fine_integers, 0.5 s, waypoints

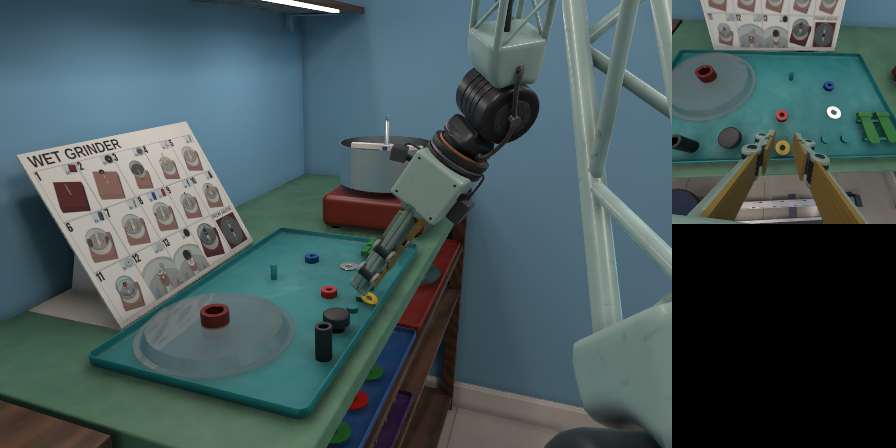R 368 -628 55, 53 -5 -85, -14 -99 -3, 35. Base. Camera 120 144 408, 35 -88 -31, -93 -37 0
36792,-62850,5511,30024,-2190,8596,3488,0,0,0

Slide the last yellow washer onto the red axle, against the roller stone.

36775,-62766,3593,29947,-2358,8511,3489,-1,7,0
